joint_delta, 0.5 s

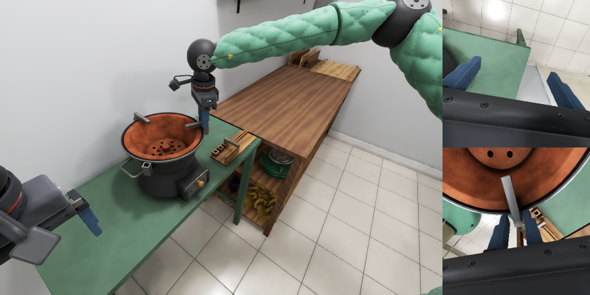R joints 123 21 -123 85 -57 75 -16, 862 -49 218, 0 0 -100, 92 -39 0, 24. L joints 117 66 -97 111 -74 102 -128, 674 407 283, 0 0 -100, -12 99 0, 110. Torso joints 522. Base. Camera 443 329 595, 50 -57 -66, -72 -69 6

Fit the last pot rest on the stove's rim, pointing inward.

R537531487492526529554500 B500500500
